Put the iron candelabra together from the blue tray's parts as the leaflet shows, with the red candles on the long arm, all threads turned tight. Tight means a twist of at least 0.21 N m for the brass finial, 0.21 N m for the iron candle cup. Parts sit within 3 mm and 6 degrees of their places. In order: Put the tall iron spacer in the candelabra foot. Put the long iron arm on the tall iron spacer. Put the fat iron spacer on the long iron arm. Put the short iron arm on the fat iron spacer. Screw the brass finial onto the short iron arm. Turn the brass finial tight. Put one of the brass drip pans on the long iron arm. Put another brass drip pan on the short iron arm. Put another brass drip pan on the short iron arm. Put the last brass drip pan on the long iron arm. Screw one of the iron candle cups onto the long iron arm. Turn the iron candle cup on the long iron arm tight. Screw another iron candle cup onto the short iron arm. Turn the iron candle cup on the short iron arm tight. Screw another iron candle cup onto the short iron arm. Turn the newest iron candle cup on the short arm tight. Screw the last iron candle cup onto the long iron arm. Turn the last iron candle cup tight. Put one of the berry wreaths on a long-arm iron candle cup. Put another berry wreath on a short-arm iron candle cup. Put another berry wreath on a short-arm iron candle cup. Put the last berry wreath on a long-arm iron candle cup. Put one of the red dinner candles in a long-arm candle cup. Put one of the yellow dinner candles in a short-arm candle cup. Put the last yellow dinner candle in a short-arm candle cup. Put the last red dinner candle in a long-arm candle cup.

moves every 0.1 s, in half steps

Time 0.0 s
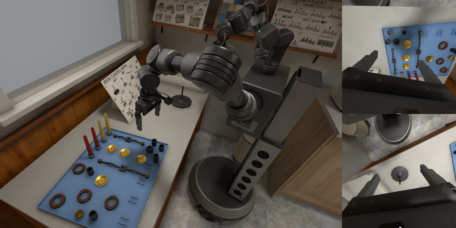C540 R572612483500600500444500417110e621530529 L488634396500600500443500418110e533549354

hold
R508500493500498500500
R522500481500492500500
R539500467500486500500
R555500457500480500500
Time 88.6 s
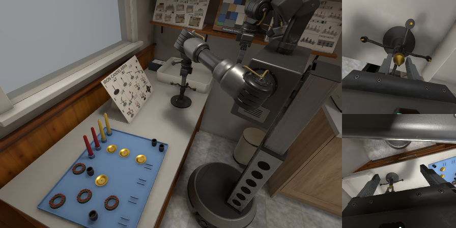C540 R591580454500600500461500408110e627495510 L537654519500600500519500598037e527566461

L500500500500390500500e504494502
L500498500500392500500e500498500
L501500498500392500500e498502499
L500500500500390500500e502498501
L500500500500392500500e500502500
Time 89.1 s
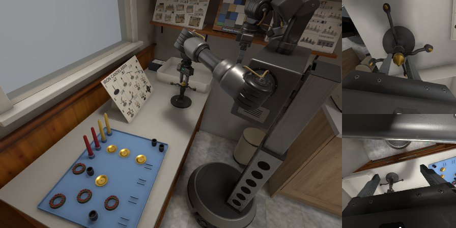C540 R591580454500600500461500408110e627495510 L537654519500600500428500569037e527565461

L500500500500390500500e500500500
L500500500500392500500e502498501
L500500500500392500500e500500500
L500500500500394500500e500500500
L500500500500408500500
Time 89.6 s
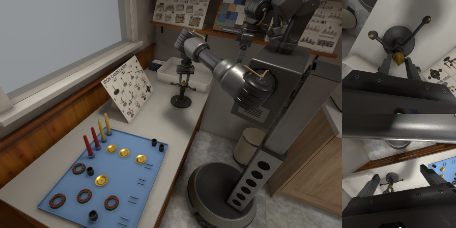C540 R591580454500600500461500408110e627495510 L537654519500600500402500480037e527566461

L500500500500430500482
L500500500501450498500
L500500500500472500500
L498500499500496500500
L498500499500516500500e503486499
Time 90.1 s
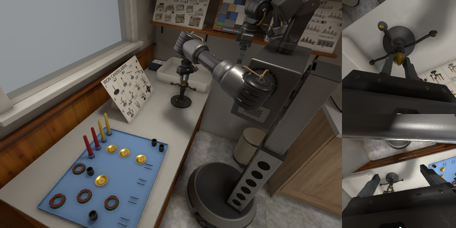C540 R591580454500600500461500408110e627495510 L537654519500600500412500453029e527568461

L498500499500544500500
L498500499500568500500
L498500499500590500500
L498500499500606500500
L498500499500612500500
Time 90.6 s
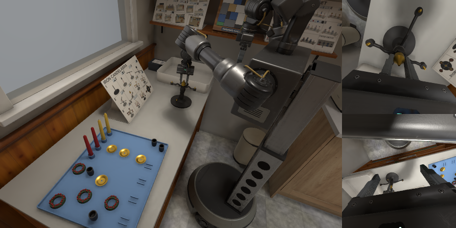C540 R591580454500600500461500408110e627495510 L537654519500600500403500525029e528563461

L498500499500614500500e514470502
L498500499500614500500
L498500499500614500500e508484501
L498500499500616500500e504496502
L498500499500616500500e500500500
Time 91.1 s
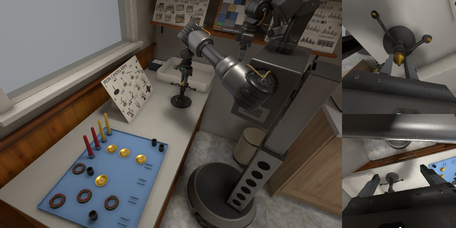C540 R591580454500600500461500408110e627495510 L537654519501600500472501596029e531558462

L497500501502614501500e500500500
L497500501502614501500e498502499
L497500501502614501500e498502499
L497500501502612501500e498500499
L497500501502614501500e498500499
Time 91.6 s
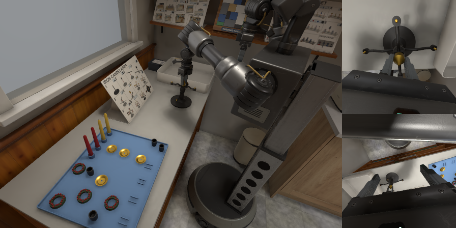C540 R591580454500600500461500408110e627495510 L537654519500600499568500573029e531558462

L497500501502612501500e498500499
L497500501500614500500e500500500
L497500501501614498500e500498500
L497500501501614498500e500498500
L497500501500614500500e498502499
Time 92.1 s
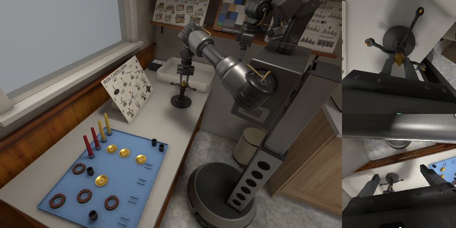C540 R591580454500600500461500408110e627495510 L537654519500600499597500477029e531558462

L499500502500614500500e496504498
L499500502501612498500e497498497
L499500502501612498500e502498501
L499500502500612500500e499498497
L499500502500614500500
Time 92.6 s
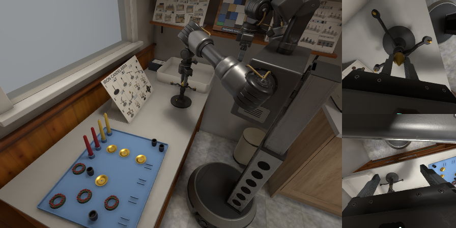C540 R591580454500600500461500408110e627495510 L537654519500600500531500405029e531558462

L499500502500612500500
L500500500500596500500
L500500500500574500500
L500500500500542500500
hold
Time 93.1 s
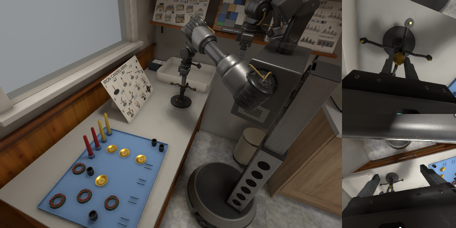C540 R591580454500600500461500408110e627495510 L537654519500600500467500406029e534554462

L500500500500502500500
hold
L500500500500498500510
L500500500500492500508
L500500500500482500500
L500500500500460500500
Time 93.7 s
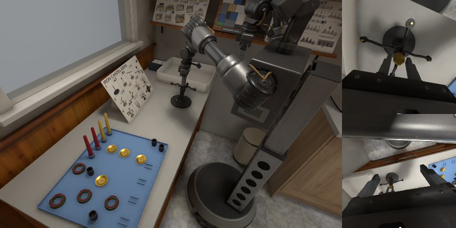C540 R591580454500600500461500408110e627495510 L537654519500600500472500404037e534554462

L500500500500436500500
L500500500500414500500
L500500500500398500500
L500500500500390500500
L500500500500388500500
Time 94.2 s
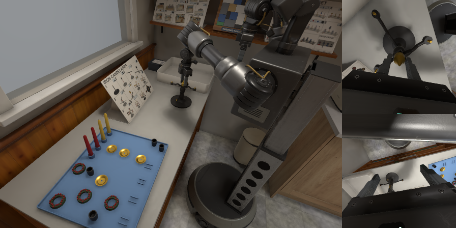C540 R591580454500600500461500408110e627495510 L537654519500600500549500413037e530560461

L501500498500390500500
L500500500500390500500
L500500500499390502500
L501500498499390502500e497514501
L500500500500390500500e498502499
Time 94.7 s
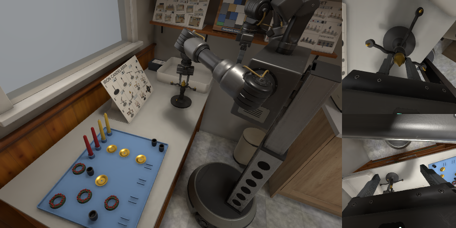C540 R591580454500600500461500408110e627495510 L537654519500600500600500496037e527566461

L500500500500390500500e502498501
L500500500500390500500e500502500
L503500499500390500500e500500500
L500500500500390500500e500498500
L500500500500390500500e502498501
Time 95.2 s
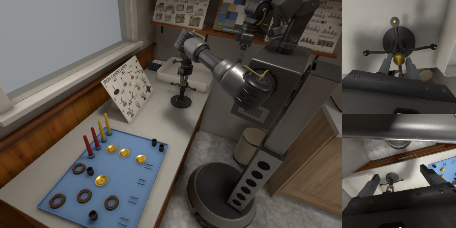C540 R591580454500600500461500408110e627495510 L537654519500600500557500582037e527566461

L500500500500390500500e500502500
L501498498500390500500e500500500
L500498500500388500500e500500500
L500500500500390500500e502498501
L500500500500390500500e502498501
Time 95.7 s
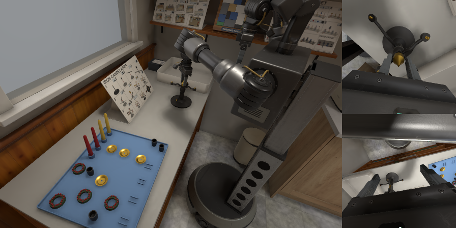C540 R591580454500600500461500408110e627495510 L537654519500600500461500592037e527566461

L500500500500388500500e500502500
L500500500500388500500e500502500
L501500498500388500500e498502499
L501500498500388500500e498502499
L500500500500394500500e500500500
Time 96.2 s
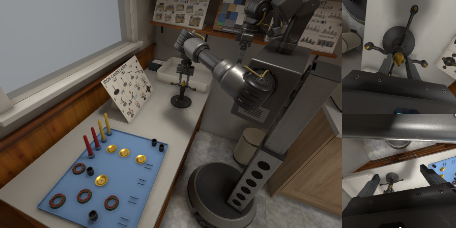C540 R591580454500600500461500408110e627495510 L537654519500600500401500515037e527566461

L500500500500408500500
L500500500500426500482e504494502
L500500500501450498500
L500498500500470500500
L498498499500494500500
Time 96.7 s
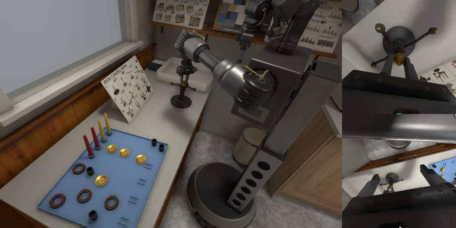C540 R591580454500600500461500408110e627495510 L537654519500600500410500457029e527566461

L498498499500518500500
L498498499500544500500
L498498499500566500500
L498498499500590500500e509472500
L498498499500606500500
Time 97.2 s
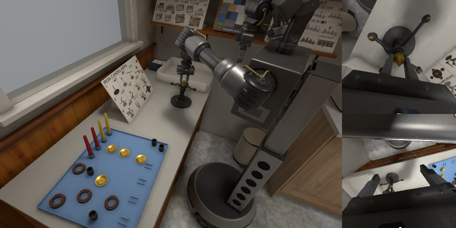C540 R591580454500600500461500408110e627495510 L537654519500600500400500502029e529563461

L498498499500614500500
L498498499500614500500
L498498499500614500500e504490500
L498498499500616500500e500498500
L498498499500616500500e500498500
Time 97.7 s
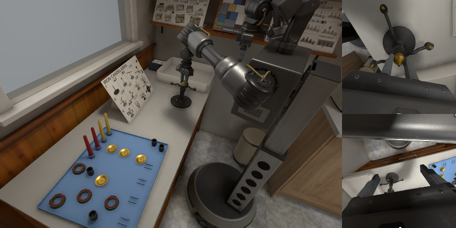C540 R591580454500600500461500408110e627495510 L537655519500600500451500587029e530559462

L497498501500612500500e501496498
L497498501500614500500e502500501
L497498501500614500500e501496498
L497498501500614500500e502498501
L497498501500614500500e500500500
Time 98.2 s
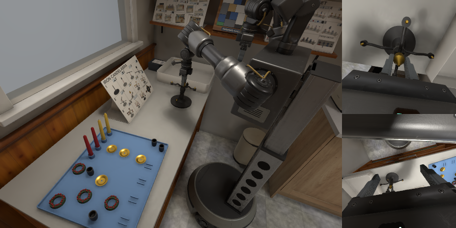C540 R591580454500600500461500408110e627495510 L537655519500600500549500587029e531559462

L497498501500614500500e498502499
L497498501502614501500e496502498
L497498501502616501500e497496497
L497498501500614500500e501496498
L497498501500612500500e502498501
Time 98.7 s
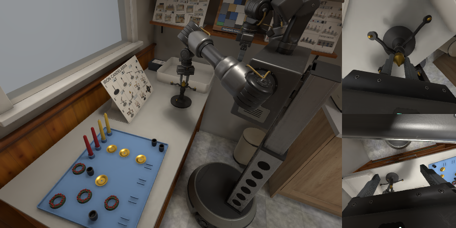C540 R591580454500600500461500408110e627495510 L537655519500600500600500501029e531559462

L497498501500612500500e499496497
L497498501501614498500e499494497
L497498501501612498500e500498500
L497498501500612500500e498502499
L497498501500612500500e498502499
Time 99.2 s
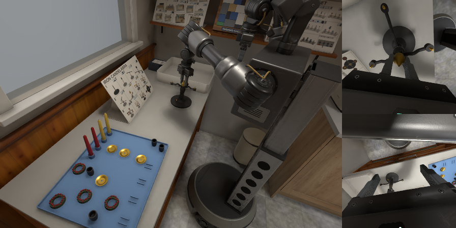C540 R591580454500600500461500408110e627495510 L537655519500600500552500415029e531559462

L497498501500614500500
L497498501500612500500
L497498501500596500500
L498498499500572500500
L498498499500542500500
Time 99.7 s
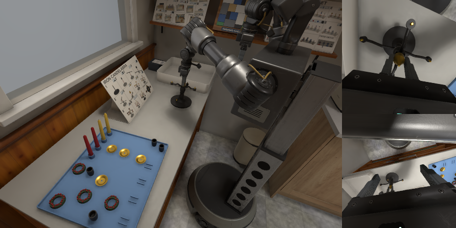C540 R591580454500600500461500408110e627495510 L537655519500600500466500406029e534555462

hold
hold
hold
L497498501500492500510
L497498501500480500508
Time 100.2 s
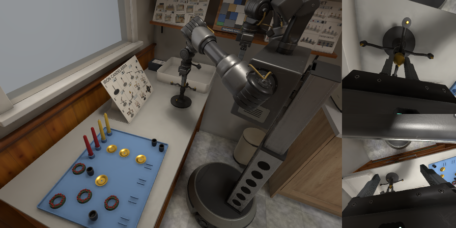C540 R591580454500600500461500408110e627495510 L537655519501600500462500408029e534554462

L497498501500458500500
L502500501500434500500e486522498
L503502499499412502500
L501500498499396502500
L500500500500390500500
